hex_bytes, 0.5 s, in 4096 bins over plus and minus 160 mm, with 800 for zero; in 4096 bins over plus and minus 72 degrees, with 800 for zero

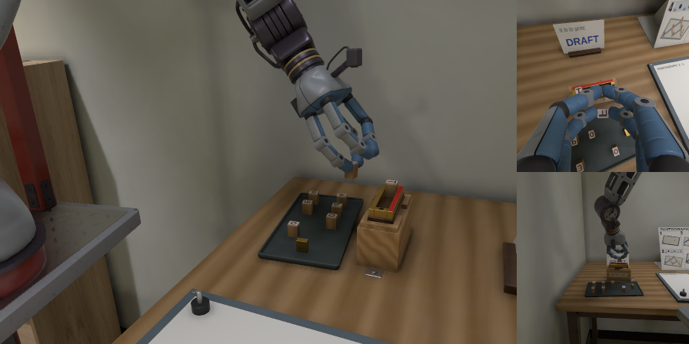R 141 214 618, 45 77 -45, -63 -9 -77, 0, tips 18 -7 146, 18 6 146, -18 15 146, -18 -16 146. Base. Camera 1148, -2 35 94, 100 6 0

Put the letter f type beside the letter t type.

89C71A872A7886549FFFF800800800800800800800800800800800800800800800
